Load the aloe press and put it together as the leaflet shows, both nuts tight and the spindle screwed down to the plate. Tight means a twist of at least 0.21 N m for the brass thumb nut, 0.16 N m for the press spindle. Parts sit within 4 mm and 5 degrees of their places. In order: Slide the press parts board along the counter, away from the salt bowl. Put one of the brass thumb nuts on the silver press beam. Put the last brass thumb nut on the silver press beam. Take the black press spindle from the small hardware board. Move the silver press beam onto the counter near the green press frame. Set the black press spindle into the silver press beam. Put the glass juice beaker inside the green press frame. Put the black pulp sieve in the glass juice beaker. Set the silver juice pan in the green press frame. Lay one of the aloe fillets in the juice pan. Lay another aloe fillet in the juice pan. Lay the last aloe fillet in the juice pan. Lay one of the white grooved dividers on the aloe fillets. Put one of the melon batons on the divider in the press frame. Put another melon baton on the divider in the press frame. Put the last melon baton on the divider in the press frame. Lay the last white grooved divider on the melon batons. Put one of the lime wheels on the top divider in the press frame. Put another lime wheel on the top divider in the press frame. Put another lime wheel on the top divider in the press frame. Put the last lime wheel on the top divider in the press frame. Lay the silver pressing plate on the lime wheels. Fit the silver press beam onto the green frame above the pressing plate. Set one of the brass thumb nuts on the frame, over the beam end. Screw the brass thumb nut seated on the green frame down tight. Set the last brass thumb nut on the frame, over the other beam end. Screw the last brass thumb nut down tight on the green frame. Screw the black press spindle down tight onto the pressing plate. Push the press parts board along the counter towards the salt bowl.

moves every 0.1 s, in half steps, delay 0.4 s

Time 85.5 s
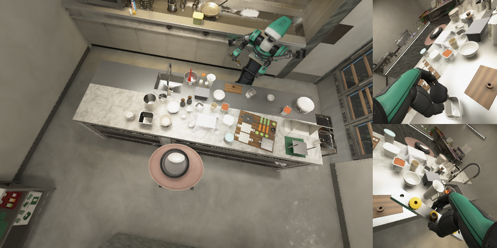C568 R679884639500600500421500439026t514528624i523568625m506568625r490543556l478542550e680887720 L744884578499600500557500582048t514487624i524424626m506425626r490457555l478458551e843819603

Lt503478497
E491499
E467496
E433492
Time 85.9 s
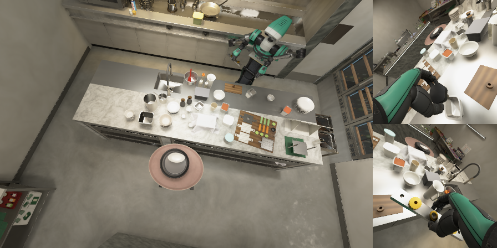C568 R679884639500600500421500439026t514528624i523568625m506568625r490543556l478542550e681888720 L744884578500600500557500582048t514487624i524424626m506425626r490457555l478458551e843817603

E398488
E374485
Rt504534486 E365484
E373485
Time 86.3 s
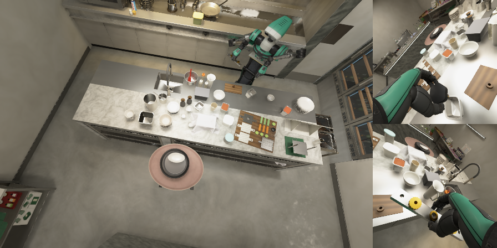C568 R679884640500600500421500439026t514528624i523568625m506568625r490543556l478542550e681888719 L744884578500600500557500582048t515487625i524424626m506425626r490457555l478458551e843817603

E397487
E433492
hold
hold
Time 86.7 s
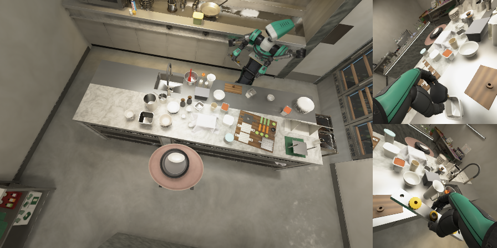C568 R679884639500600500421500439026t514528624i523568625m506568625r490543556l478542550e681888719 L744884578500600500557500582048t515487625i524424626m506425626r490457555l478458551e843817603

R500496502
hold
hold
hold
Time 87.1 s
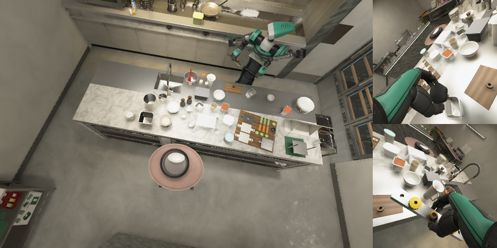C568 R679884639500600500421500439026t514528624i523568625m506568625r490543556l478542550e681888719 L744884578500600500557500582048t515487625i524424626m506425626r490457555l478458551e843817603

E501500
E513500
E537501
E570502
E603504
E632505
E652506
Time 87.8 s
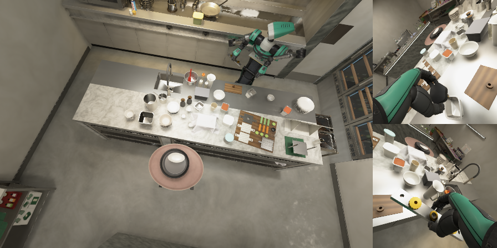C568 R679884640500600500421500439026t514528624i523568625m506568625r490543556l478542550e681888720 L744883578500600500557500582048t515487625i524424626m506425626r490457555l478458551e843817603

E662506
E661506
E649506
Rt505534487i498482494 E627505
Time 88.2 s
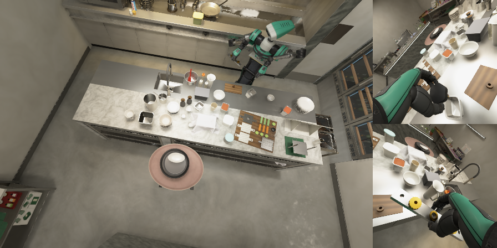C568 R679884640500600500421500439026t514528624i523568625m506568625r490543556l478542550e681888720 L744883578500600500557500582048t515487625i524424626m506425626r490457555l478458551e843817603

E596504
E560502
hold
hold
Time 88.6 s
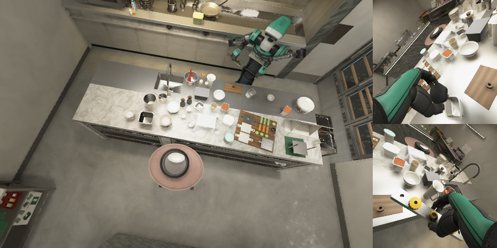C568 R679884640500600500421500439026t514528624i523568625m506568625r490543556l478542550e681888720 L744883578500600500557500582048t515487625i524424626m506425626r490457555l478458551e843817603

hold
hold
hold
hold
